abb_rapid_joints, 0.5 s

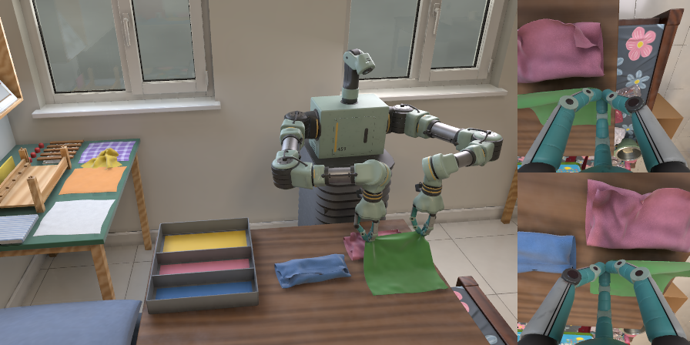R joints 87 21 -82 94 -133 120 146, 509 -68 102, 0 0 -100, 42 91 0, 0, tips 0 -5 147, 9 6 146, -7 6 147. L joints 93 31 -91 100 -123 109 150, 502 130 101, 0 -1 -100, -44 90 -1, 1, tips 0 5 148, 8 -7 148, -7 -7 148. Torso joints 237. Base. Camera 1638 -565 973, -88 11 -47, 13 99 -2
T_ROB_R: MoveAbsJ [86.8,21.4,-81.8,93.8,-133.5,119.8,146.2], vmax, fine, tool0;
T_ROB_R: g_MoveTo 0.2;
T_ROB_R: Set_thumb [0.0,-5.1,147.0];
T_ROB_R: Set_index [8.6,5.7,146.1];
T_ROB_R: Set_middle [-7.0,5.5,146.6];
T_ROB_L: MoveAbsJ [92.7,31.1,-90.6,99.9,-122.9,109.2,149.5], vmax, fine, tool0;
T_ROB_L: g_MoveTo 1.4;
T_ROB_L: Set_thumb [0.0,5.2,147.8];
T_ROB_L: Set_index [7.9,-6.9,147.6];
T_ROB_L: Set_middle [-7.3,-7.5,147.7];
Set_torso [237.0];
Set_base [0.0,0.0,0.0];

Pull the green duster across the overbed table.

T_ROB_R: MoveAbsJ [89.5,20.9,-85.8,88.9,-129.0,115.0,121.8], vmax, fine, tool0;
T_ROB_R: g_MoveTo 29.5;
T_ROB_R: Set_thumb [0.0,20.4,129.6];
T_ROB_R: Set_index [-21.1,-12.0,121.8];
T_ROB_R: Set_middle [20.0,-11.9,123.4];
T_ROB_L: MoveAbsJ [95.0,28.6,-94.3,93.2,-119.8,106.0,123.9], vmax, fine, tool0;
T_ROB_L: g_MoveTo 4.7;
T_ROB_L: Set_thumb [0.0,-10.2,139.3];
T_ROB_L: Set_index [-9.1,5.2,135.9];
T_ROB_L: Set_middle [9.2,4.9,135.9];
